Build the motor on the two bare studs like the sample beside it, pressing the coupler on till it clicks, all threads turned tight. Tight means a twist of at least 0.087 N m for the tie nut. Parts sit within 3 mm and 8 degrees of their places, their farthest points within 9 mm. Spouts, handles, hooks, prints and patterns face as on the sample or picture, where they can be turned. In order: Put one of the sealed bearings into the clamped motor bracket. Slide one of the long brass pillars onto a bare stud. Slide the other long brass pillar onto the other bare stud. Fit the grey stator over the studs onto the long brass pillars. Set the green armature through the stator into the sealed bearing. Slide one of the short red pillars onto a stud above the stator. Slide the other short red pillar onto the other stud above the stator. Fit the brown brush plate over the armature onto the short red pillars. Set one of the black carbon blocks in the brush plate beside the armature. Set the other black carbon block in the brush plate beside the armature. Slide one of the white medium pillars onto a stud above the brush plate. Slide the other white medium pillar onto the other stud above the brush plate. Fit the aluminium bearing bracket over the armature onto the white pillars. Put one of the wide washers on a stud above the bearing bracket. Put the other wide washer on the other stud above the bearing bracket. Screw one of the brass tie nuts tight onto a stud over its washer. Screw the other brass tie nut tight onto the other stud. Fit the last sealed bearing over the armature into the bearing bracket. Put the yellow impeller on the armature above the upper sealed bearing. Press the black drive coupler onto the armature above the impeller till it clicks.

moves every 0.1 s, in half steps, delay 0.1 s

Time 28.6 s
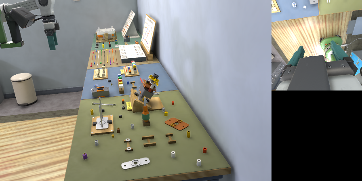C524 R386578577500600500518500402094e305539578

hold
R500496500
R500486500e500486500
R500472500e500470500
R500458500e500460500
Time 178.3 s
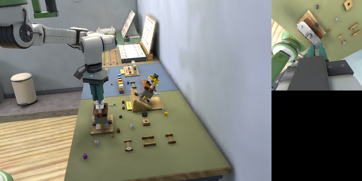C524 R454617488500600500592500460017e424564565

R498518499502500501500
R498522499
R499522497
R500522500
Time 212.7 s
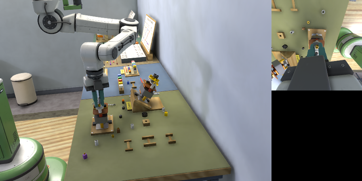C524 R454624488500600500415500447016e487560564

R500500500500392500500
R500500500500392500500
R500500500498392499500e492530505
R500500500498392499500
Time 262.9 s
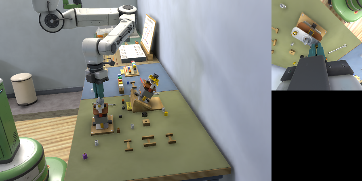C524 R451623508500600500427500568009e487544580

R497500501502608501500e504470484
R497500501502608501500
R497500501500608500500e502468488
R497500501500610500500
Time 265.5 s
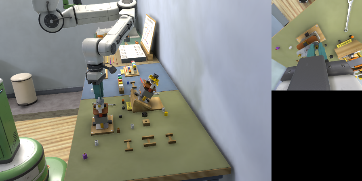C524 R451624508500600500515500599016e487536577

R500498500501392498500
R500500500500392500500
R500500500498392499500e495530509
R498500499500390500500
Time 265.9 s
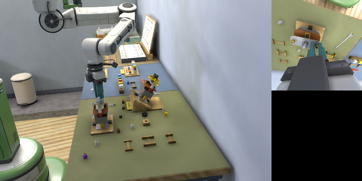C524 R451623508500600500439500580016e487542579

R498500499500390500500e497526508
R500500500500392500500
R500500500500392500500
R500500500500392500500
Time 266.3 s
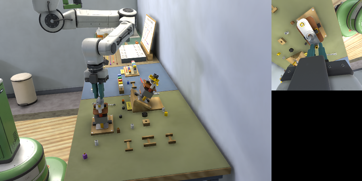C524 R451624508500600500401500511016e486548581

R500500500500392500500e493532508
R500500500498392499500
R500498500500392500500
R498498499500392500500e492536505
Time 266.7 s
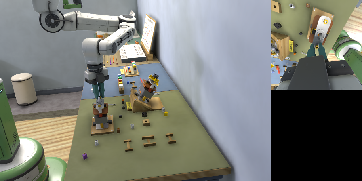C524 R451624508500600500423500436016e484556584

R500500500501392498500
R500500500500392500500
R500500500500392500500e487540506
R498500499500392500500
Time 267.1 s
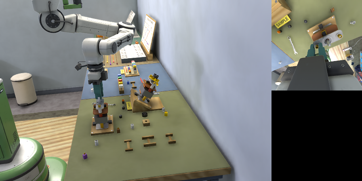C524 R451623508500600500493500400016e482565585

R498500499498400499500
R500500500500436500500
R500498500500476500500e498502499
hold
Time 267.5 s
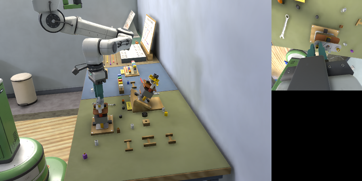C524 R451624508500600500549500413016e479573586

R500500500500500500484
hold
hold
hold
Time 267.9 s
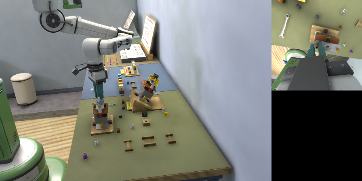C524 R451624508500600500550500413016e479572586

hold
hold
R499500502500508500500
R499500502500546500500
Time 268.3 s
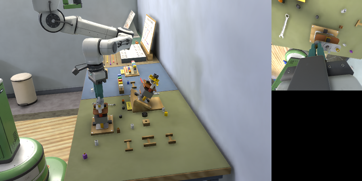C524 R451624508500600500549500413009e479572586

R499500502501586498500
R499500502501604498500e517454494
R499500502502608501500
R499500502502608501500
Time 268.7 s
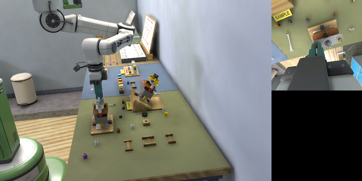C524 R451624508500600499490499401009e481566585

R500500500503608499500e516456491
R500500500503608499500
R500500500500610500500
R500500500500610500500e510458491
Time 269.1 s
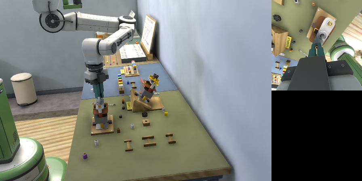C524 R451624508500600500421500439009e484558584

R499500502501608498500
R498500499501608498500
R498500499502608501500
R498500499502608501500e507462486
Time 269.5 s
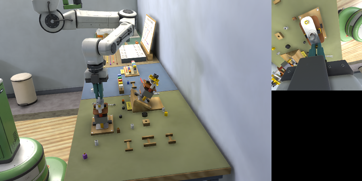C524 R451624508500600500401500515009e486550582

R497500501500608500500
R497500501500608500500
R497500501500608500500
R497500501502608501500e504470484
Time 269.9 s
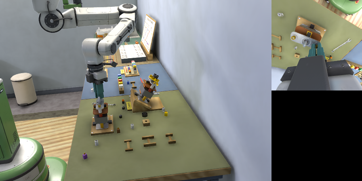C524 R451624508500600500442500581009e487543579

R497500501502610501500
R497500501500610500500
R497500501500608500500e501470485
R497500501502608501500
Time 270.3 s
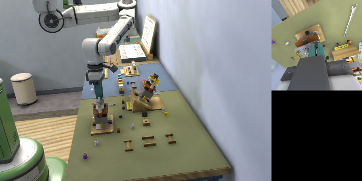C524 R451624508500600499528500596009e487535576

R497500501502608501500
R497500501502608501500
R497500501502608501500e500476483
R497500501502608501500
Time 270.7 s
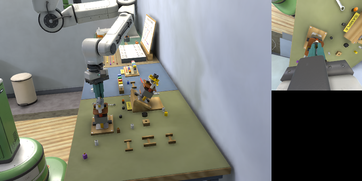C524 R451624508500600500584500555009e488532575

R497500501500602500510
R497498501500564500507
hold
R499498502502504501500
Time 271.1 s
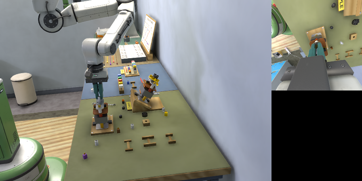C524 R451624508500600499600500499009e487528573

hold
hold
R500500500
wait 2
R498500499500454500500e500504500
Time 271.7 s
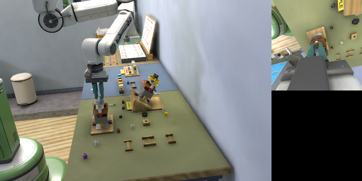C524 R451624508500600500600500499016e487528573

R498500499500410500500
R500498500500394500500
R500498500500392500500e500518511
R500500500501392498500
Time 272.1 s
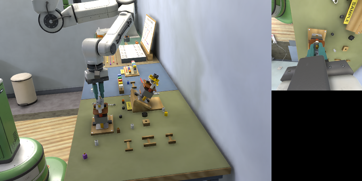C524 R451624508500600500587500549016e488531574

R500500500501392498500
R500500500498392499500e499524515
R500500500498392499500
R500500500500392500500
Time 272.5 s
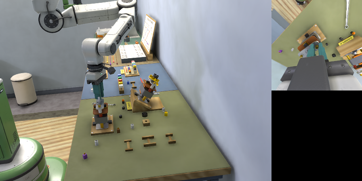C524 R451624508500600500525500597016e487535576

R500500500500390500500e498526510
R500500500500390500500
R498500499500392500500
R500500500500392500500e497530509
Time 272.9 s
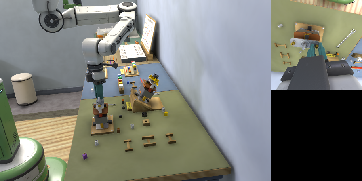C524 R451624508500600500447500585016e487541579

R500498500500392500500
R500498500500392500500
R498500499500392500500e495530507
R500500500500392500500
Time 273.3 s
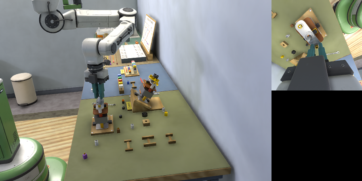C524 R451624508500600500402500521016e486549582

R500500500500392500500
R500500500500392500500e492536510
R500500500500392500500
R500500500500392500500e490536505
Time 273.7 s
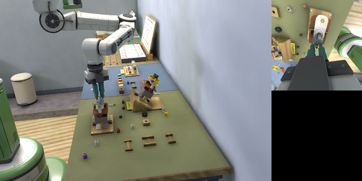C524 R451624508500600500417500444016e485556583

R498500499500392500500
R498500499500392500500
R500500500500392500500e487540506
R500498500501392498500
